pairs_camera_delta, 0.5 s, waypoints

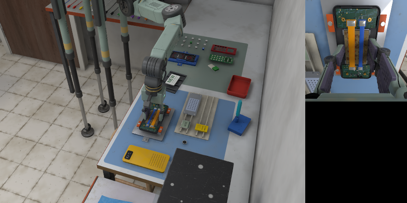R 5 56 1224, 1 73 68, -94 -22 24, 47. Base. Camera 926, -1 -73 -69

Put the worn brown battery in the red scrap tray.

position x=+0 y=+0 z=+0 rotation rx=+0.3 ry=-0.1 rz=+0.2 grip=-9 | base forward=+0 left=+0 turn_left=+0.0
